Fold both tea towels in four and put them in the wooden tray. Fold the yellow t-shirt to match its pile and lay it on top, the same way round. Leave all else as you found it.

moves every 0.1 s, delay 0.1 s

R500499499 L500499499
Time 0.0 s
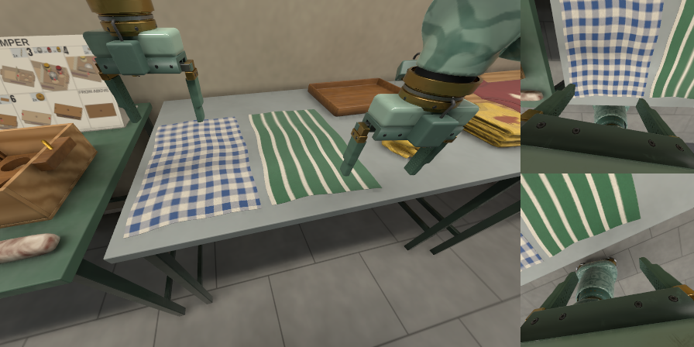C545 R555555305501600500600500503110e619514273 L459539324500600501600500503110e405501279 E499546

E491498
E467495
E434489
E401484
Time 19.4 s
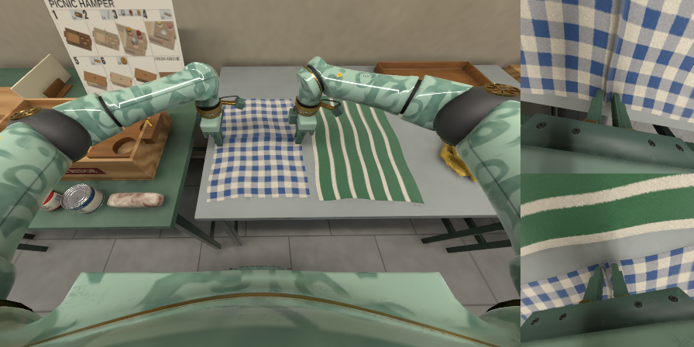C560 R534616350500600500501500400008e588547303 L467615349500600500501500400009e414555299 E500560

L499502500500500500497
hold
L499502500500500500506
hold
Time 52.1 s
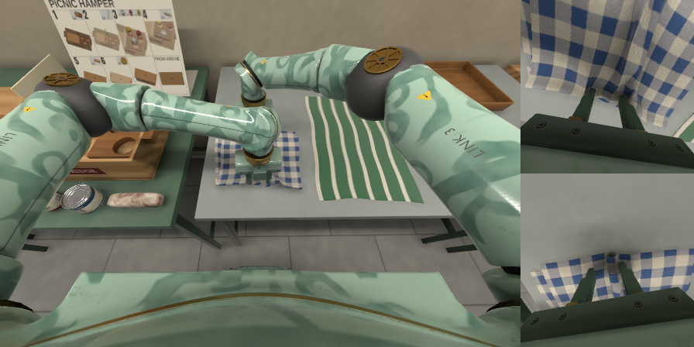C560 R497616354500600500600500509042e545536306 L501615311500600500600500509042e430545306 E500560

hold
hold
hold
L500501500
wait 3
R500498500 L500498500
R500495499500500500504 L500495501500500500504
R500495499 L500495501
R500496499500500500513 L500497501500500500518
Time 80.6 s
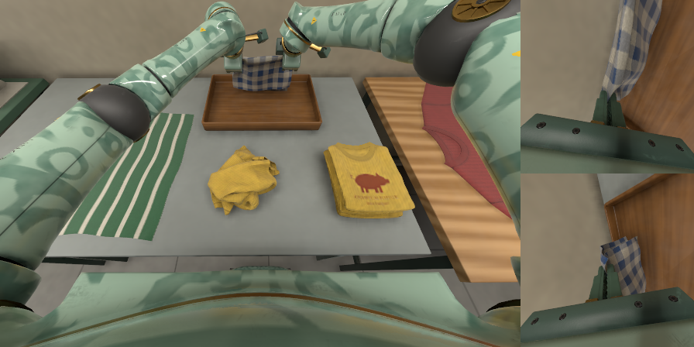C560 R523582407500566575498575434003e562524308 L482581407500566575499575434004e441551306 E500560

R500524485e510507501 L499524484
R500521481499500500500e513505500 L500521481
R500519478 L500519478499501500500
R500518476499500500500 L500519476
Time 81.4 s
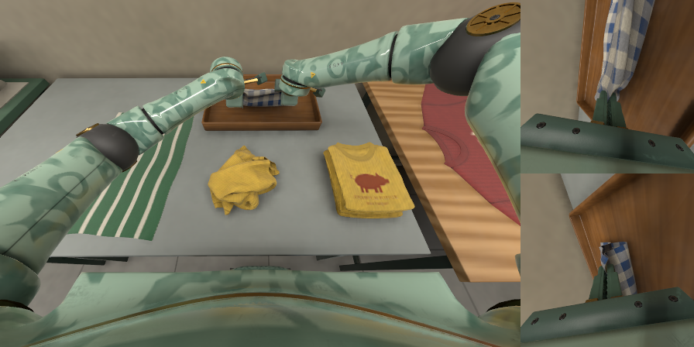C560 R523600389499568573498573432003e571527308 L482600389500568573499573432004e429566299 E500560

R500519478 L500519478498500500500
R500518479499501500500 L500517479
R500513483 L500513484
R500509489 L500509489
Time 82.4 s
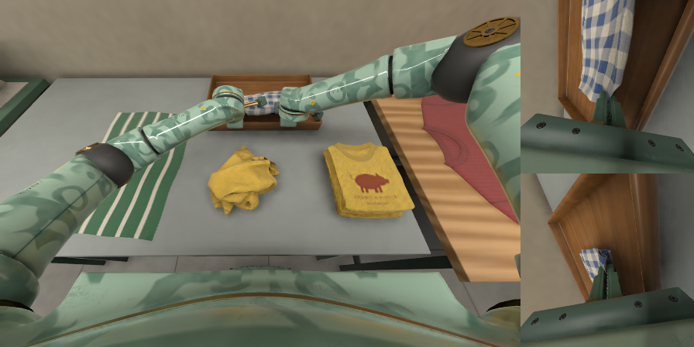C560 R523609379500570572498572430003e573529308 L482608379500570572499572430004e425572295 E500560

hold
R501498500
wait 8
R500500500500500500510 L500500499500500500510
R500499500500500500508 L500500499500500500507
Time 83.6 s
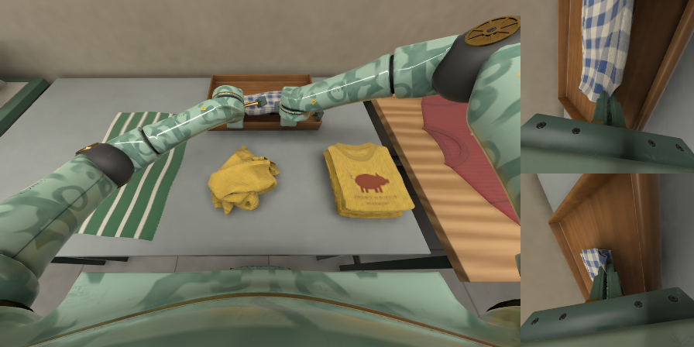C560 R523609380500570572498572430003e574529308 L482608379500570572499572430004e425572295 E500560

L500499500
hold
R500499499500500500511 L500499500500500500511
L500499499
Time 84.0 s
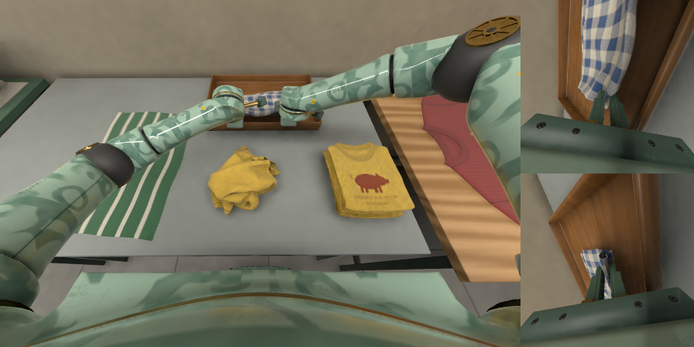C560 R523609380500570572498572430011e574529308 L482608379500570572499572430011e425572295 E500560

hold
hold
hold
L500499500
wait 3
R500491492 L500491492500500500503
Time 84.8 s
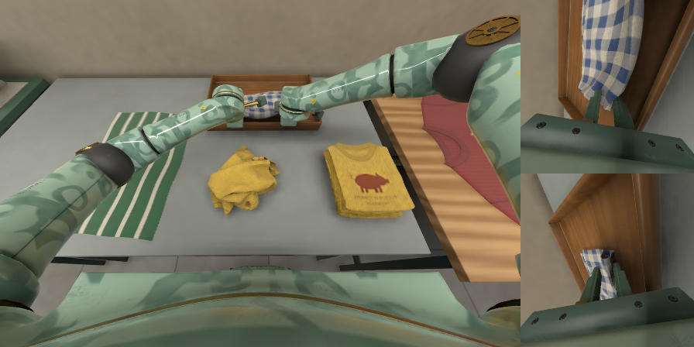C560 R523609380500570572498572430022e574529308 L482608379500570572499572430022e425572295 E500560

R499483485500500500507 L500483485500500500507
R499476480497500500500 L500477480497500500500
R500475479493500500505 L500475479493500501506
R500476480489500500500 L500476480489500501500
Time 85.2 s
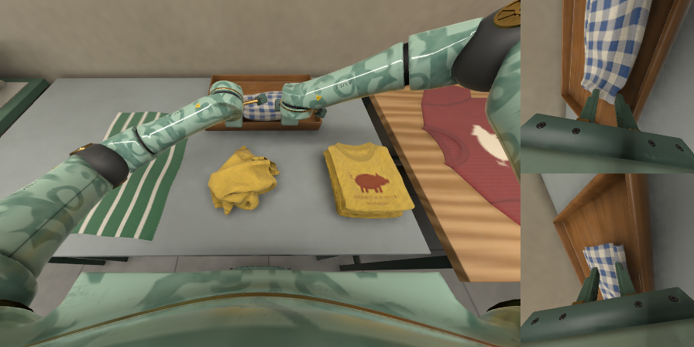C560 R523601373500572570498570428035e577520306 L482601373500572569499569428035e422571295 E500560

R500478481486500500500e504475494 L500478481486500500500
R501480482484500500500e504476493 L498479482484500500500
R503480482484500500503 L496480482484499500503
R506480482484500500500 L493480482484499500500
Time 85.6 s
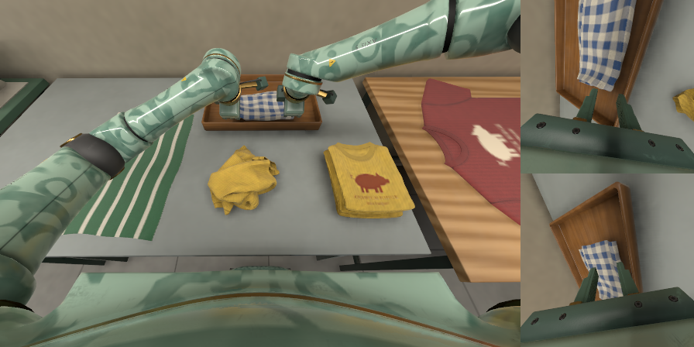C560 R524593366500583556499556417034e579512304 L482592365500583555498555417035e422566298 E500560

R509481481484500500500 L490480481484500500500
R511481481484499500500 L487480481484500500500
R513481481484499500500 L484481481483499500500
R515482481484500500500 L481482482483499500500
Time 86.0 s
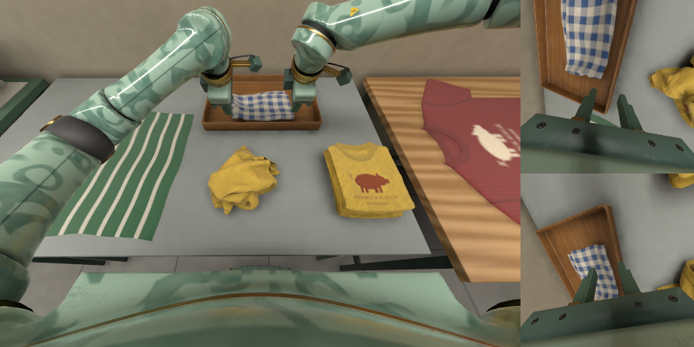C560 R528583357500595532500532405037e584505300 L477583356500595532499532405038e419555301 E500560

R516484482484500500503 L480483483484499500500
R514487487487500500500 L483486486488499500500
R510491491492500500500 L488491491492500500500
R506495495496500500500 L494495496495500500500
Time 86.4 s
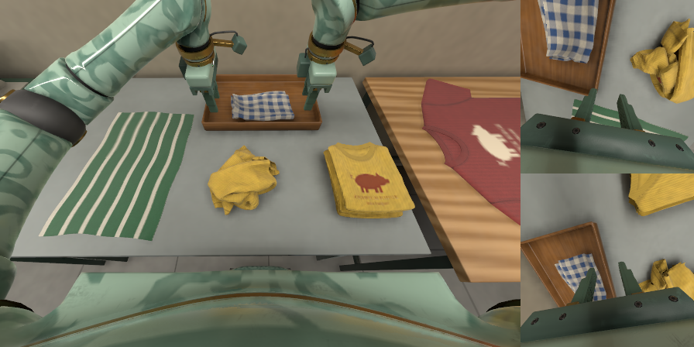C560 R534577350500599512500512401040e588502298 L469577350500599513500513401038e414546302 E500560

hold
hold
hold
L500499499
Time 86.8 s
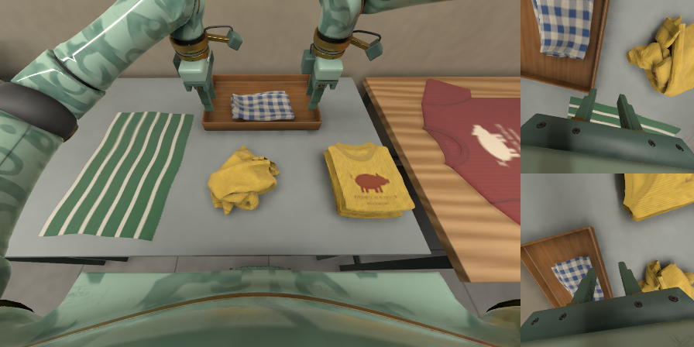C560 R535576349500599510500510401040e588502298 L468576349500600510500510400038e414545302 E500560

hold
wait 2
B499503500
B498508500
B496515500
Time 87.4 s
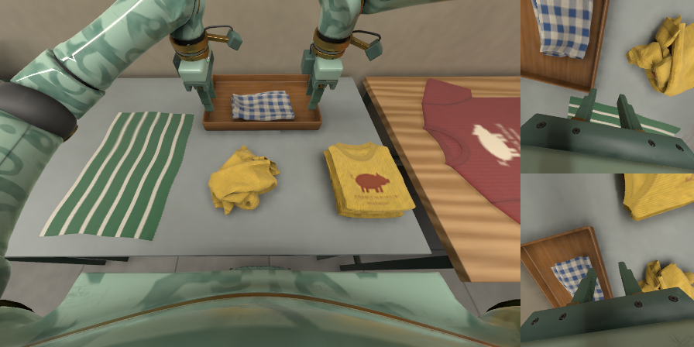C560 R535577349500599510500510401040e588502298 L468576349500600510500510400038e414545302 E500560

B494521500
B492527500
B491532500
B490537499
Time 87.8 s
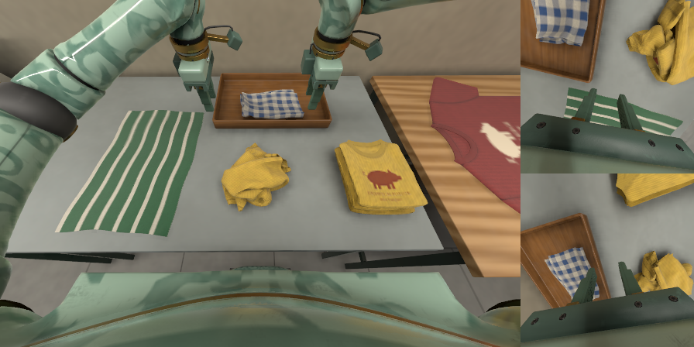C560 R535577349500599510500510401040e589502298 L468576349500600510500510400038e416545302 E500560

B489541499
B487545500
B486548500
R499499499 B486551500
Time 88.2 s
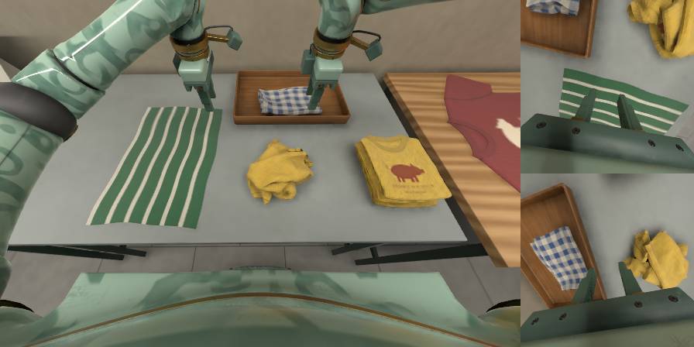C560 R535577349500599510500510401040e590502298 L468576349500600510500510400038e417545302 E500560

B485554500
B485555500
B485556499
B485556499
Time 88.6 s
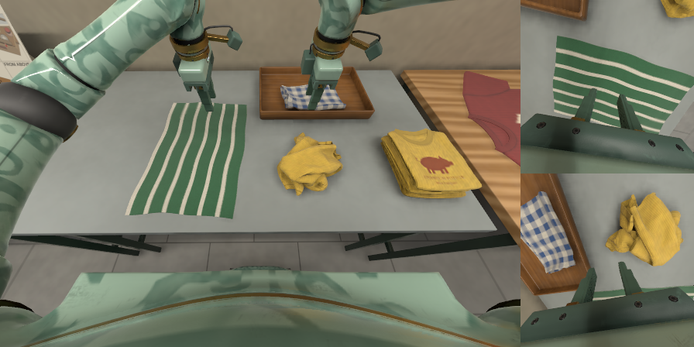C560 R535577350500599510500510401040e588502298 L468576349500600510500510400038e414545302 E500560

B484555500
B484554500
B485553500
B486550500
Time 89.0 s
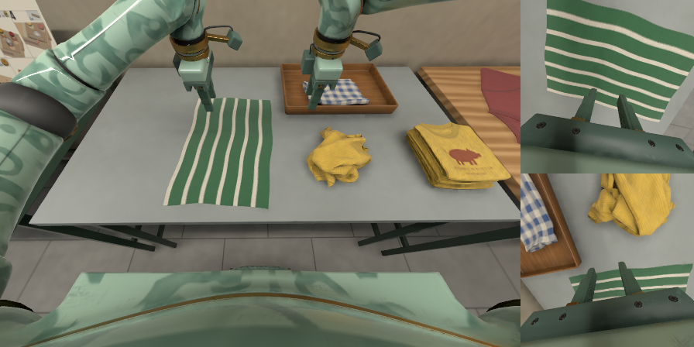C560 R535577350500599510500510401040e591502299 L468576349500600510500510400038e417545303 E500560

B487547500
B488543499
B490539499
B491534500
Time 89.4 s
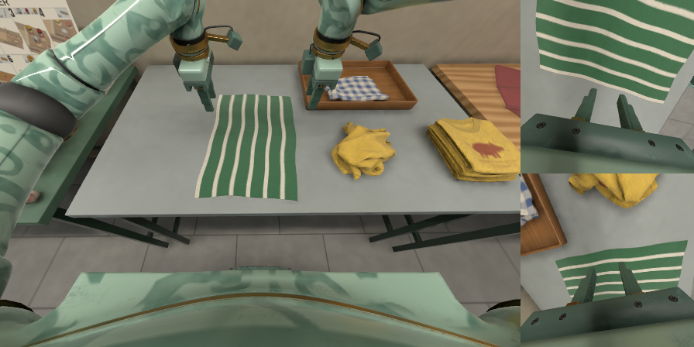C560 R535576350500599510500510401040e588502298 L468576349500600510500510400038e414545302 E500560

B492529500
B493523500
B495518500
B497512500
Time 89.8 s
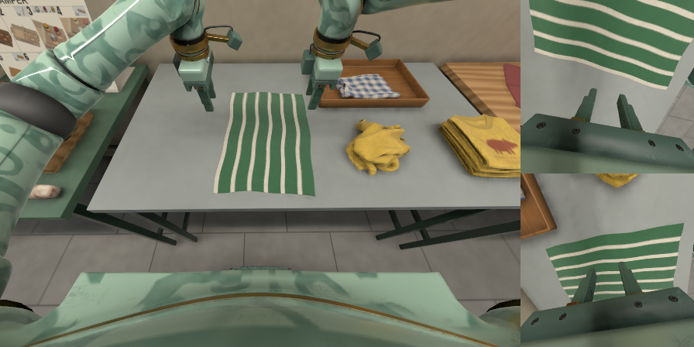C560 R535577350500599510500510401040e589502298 L468576349500600510500510400038e415545302 E500560

hold
hold
hold
hold
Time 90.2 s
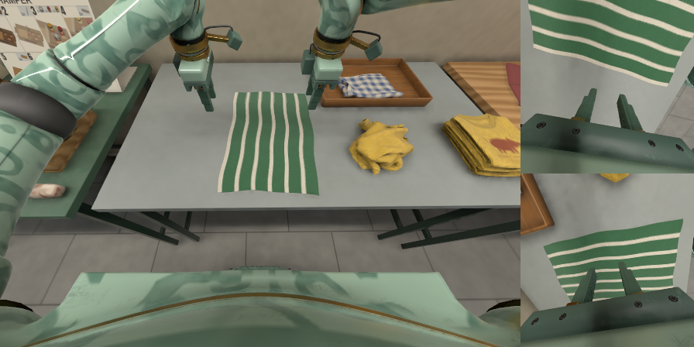C560 R535577350500599510500510401040e587502298 L468576349500600510500510400038e414545302 E500560

hold
hold
R498500499500500501500
R494502499499500504500
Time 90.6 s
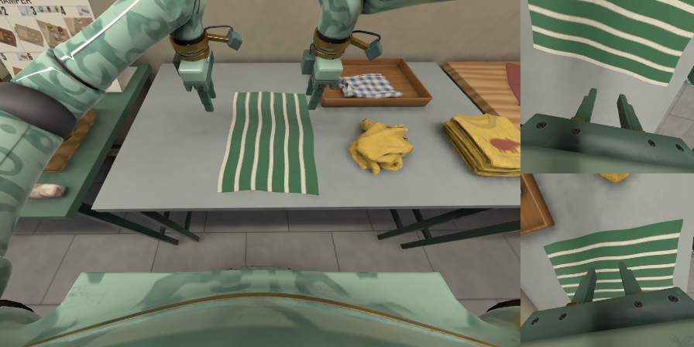C560 R535577350500599510500510401040e588502298 L468576349500600510500510400038e414545302 E500560

R488503498499500507500e501503501
R482504497498500510500e500504502
R475504496498500513500e503510503
R470504497497501517500e505514503
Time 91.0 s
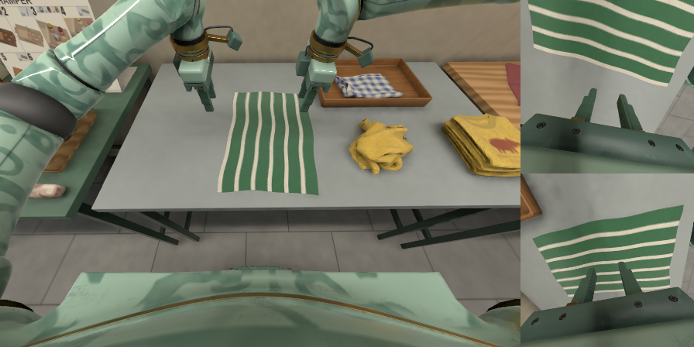C560 R527579349485599507499507400040e588505299 L468576349500600510500510400038e414546302 E500560

R467503498497502521500e506514503
R462498500497504524500e506515503
R459494500496506526500e505516503
R459490504496509529500e506518503
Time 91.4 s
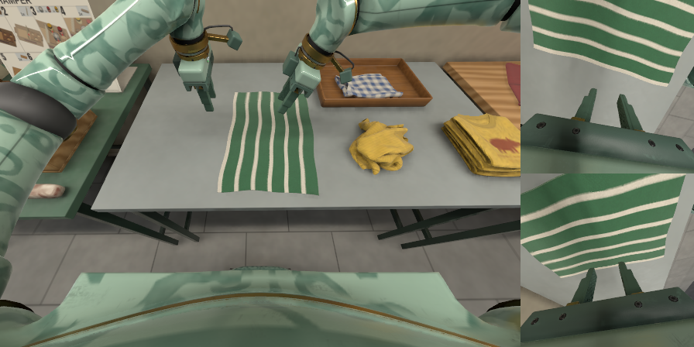C560 R511578348453588503492499400040e590512301 L468576349500600510500510400038e414545302 E500560

R461484511496513531500e508523503
R466480517496516532500e509524502
R473476525495520533500e509525501
R479473530494524533500e507525501
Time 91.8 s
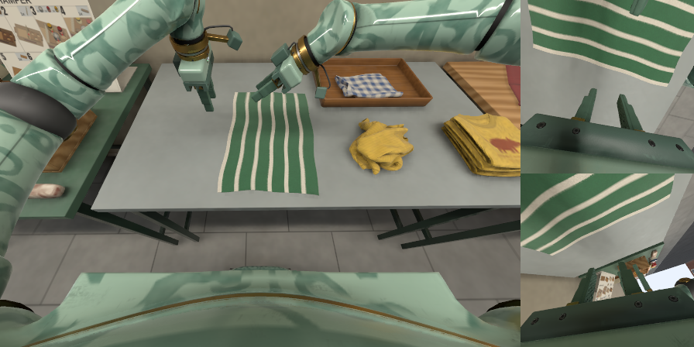C560 R495570355420558513472483405040e593521301 L468576349500600510500510400038e414545302 E500560

R479473527490526530500e502521502
R478475523486526528500e497517503
R481479522484527527500e493514504
R489484524481529526500
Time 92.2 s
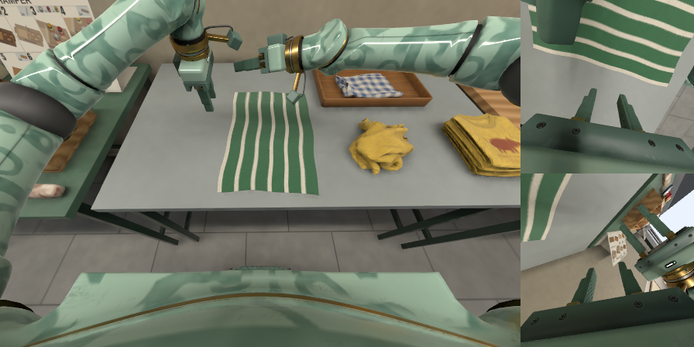C560 R486560366412528539452449428040e592528303 L468576349500600510500510400038e414545302 E500560

R497493523478531525500
R505503522477532523500e493516503
R511513518475532520500e493518503
R514517514474532518500
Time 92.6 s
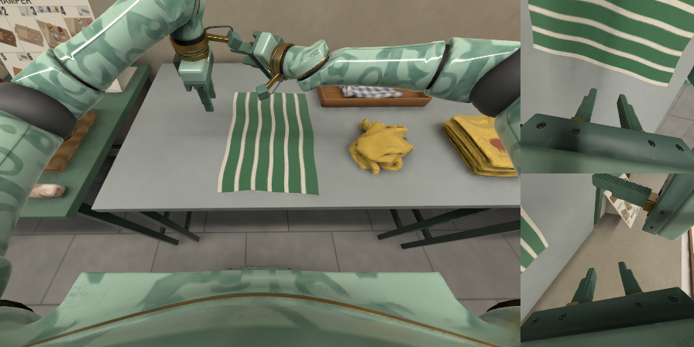C560 R487560376430521569452415477040e588534304 L468576349500600510500510400038e414545302 E500560

R513509512475532518500
R512501509476532518500e482501505
R511500503477532517500e480498505
R515505498477531514500
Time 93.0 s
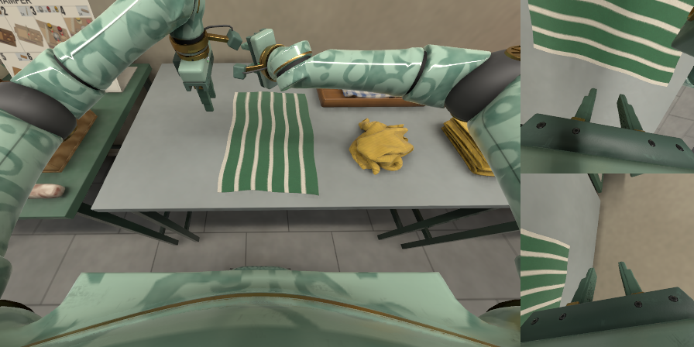C560 R493563381461536585478407529040e581536306 L468576349500600510500510400038e414545302 E500560

R531516500477528506500e490502502
R546525500475524498500e499505500
R553530496473520495500e505507499
R554531490472516495500e510506498
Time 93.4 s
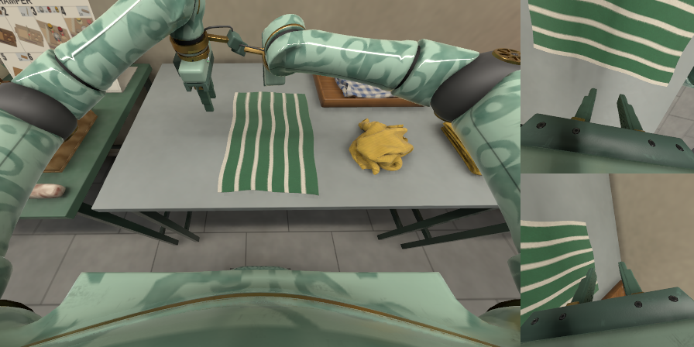C560 R507571381487562578496421562040e579537307 L468576349500600510500510400038e414545302 E500560

R551528483473513495500e511506497
R545523479474510496500e511505496
R538519476475507498500e511504496
R532515475476504499500e510505496
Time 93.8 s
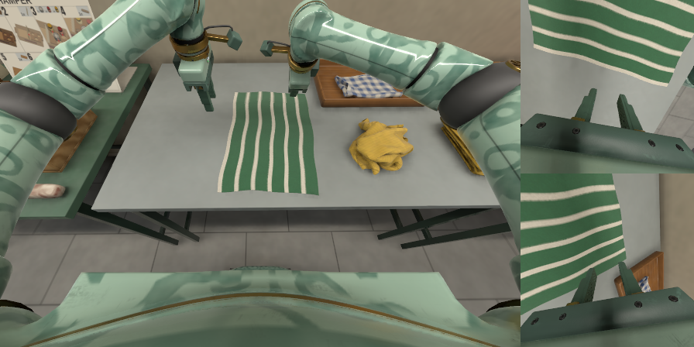C560 R528583374504587548505452587040e584540305 L468576349500600510500510400038e414545302 E500560

R528511476478502500500e509504497
R522508478481500501500e508503497
R518505480484499501500e508503497
R515502482486499502500e507502497
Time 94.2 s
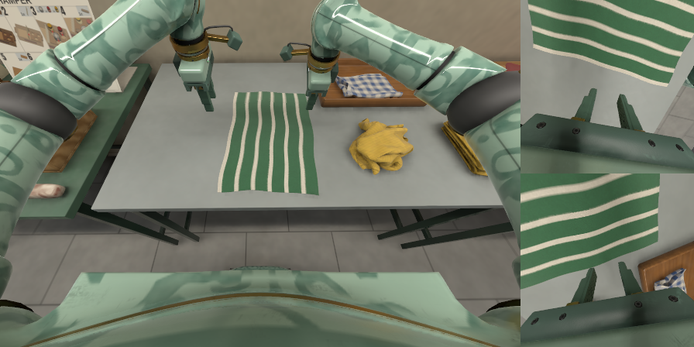C560 R540588363504598517506483598040e590542303 L468576349500600510500510400038e414545302 E500560

R512501485488498502500e505502498
R510500488491498502500e504502498
R507500490493499502500e503502498
R504499493495499501500
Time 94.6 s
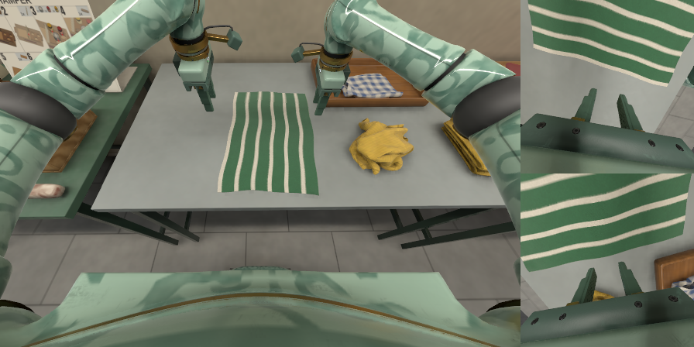C560 R544588358501600504504496600040e592543302 L468576349500600510500510400038e414545302 E500560

R502500496
R501500499499500500500
hold
hold
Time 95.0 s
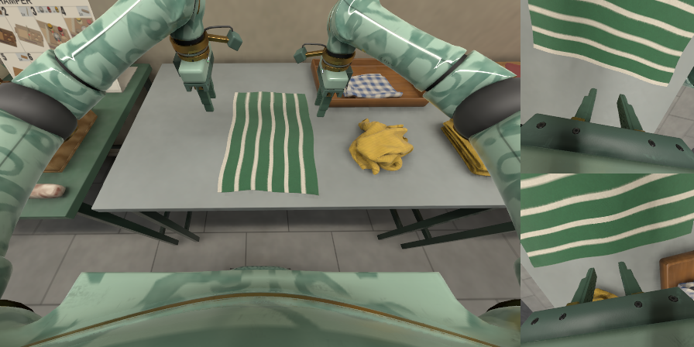C560 R545589357500600500503500600040e592543302 L468576349500600510500510400038e414546302 E500560

L501501500
R499503499 L506507506499500500500
R499509499500500500497 L513515513498501500500
R500515500 L518525518496502500500
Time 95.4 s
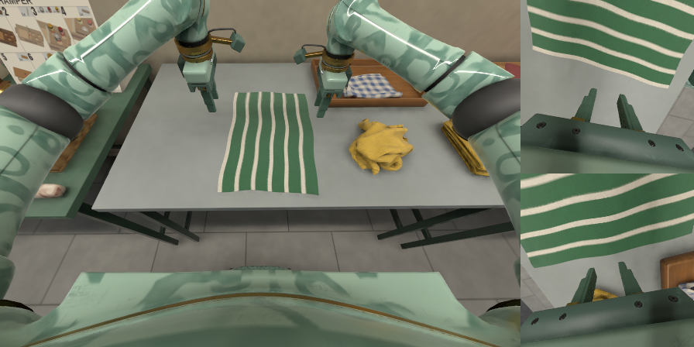C560 R545591357500600500503500600037e592545302 L471580352500600508500508400038e419548303 E500560

R500520500501500500500 L519532520496502500497
R500523500 L515537515496501500500
R500524499 L509539509497501500500
R500526499 L504541504498501500500
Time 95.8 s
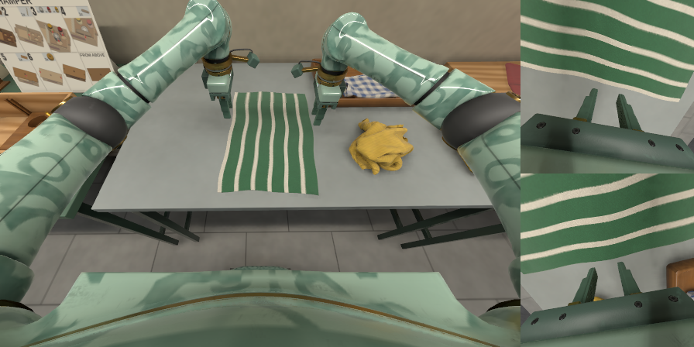C560 R545601357500600500503500600037e591550301 L477595359500600500497500400035e432555304 E500560

R500527499 L501541501
R500522499 L500533500
R500515500 L500522499
R500507500 L500510499501500500500
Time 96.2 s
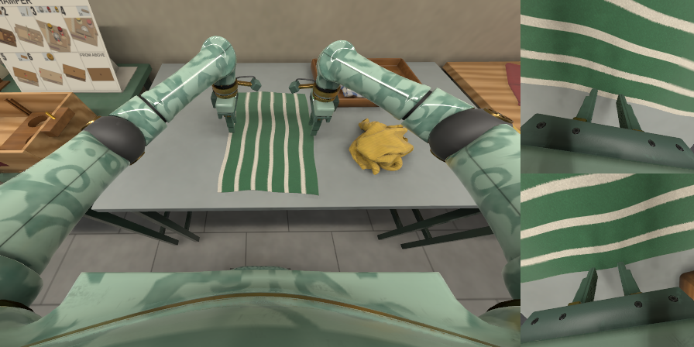C560 R545610357500600500503500600037e591555300 L478609359500600499497499400035e434561302 E500560

R500501499
hold
hold
R499503499 L500503500
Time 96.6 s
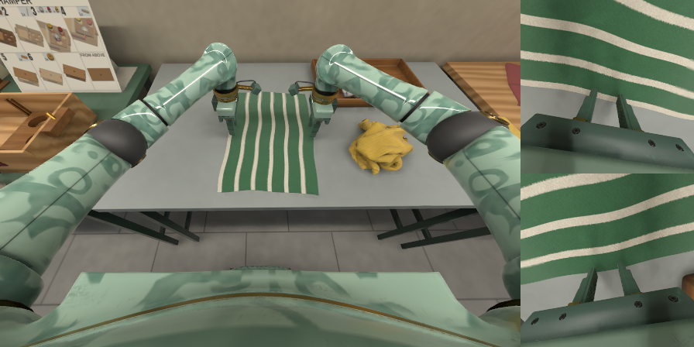C560 R545611357500600501503499600037e590556300 L478611359500600500497500400035e434563302 E500560

R499506499 L500506501
R498509498 L499508501
R497511498 L499510502
R497509498 L500508502
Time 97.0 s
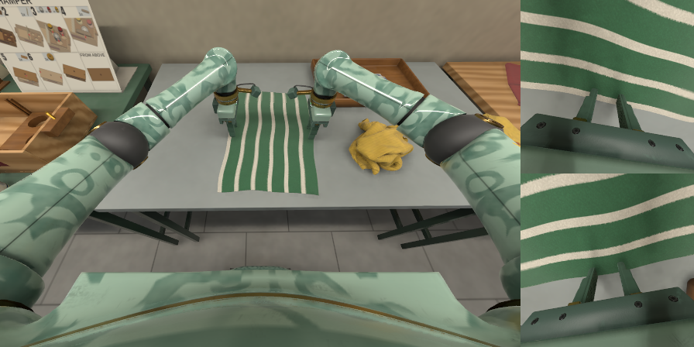C560 R544615356500600501503499600037e589558299 L477615360500600500497500400035e435564301 E500560

R498506498 L500505501
R499505499500500500497
hold
hold
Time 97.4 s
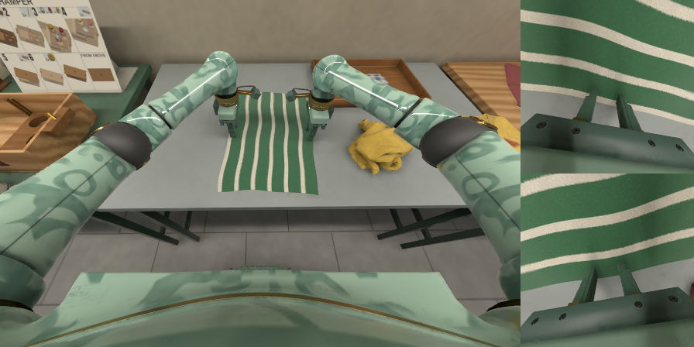C560 R544616357500600501503499600035e589559300 L478615361500600500497500400035e436565302 E500560

hold
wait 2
R500504500500500500492 L500503500500500500492
hold
hold
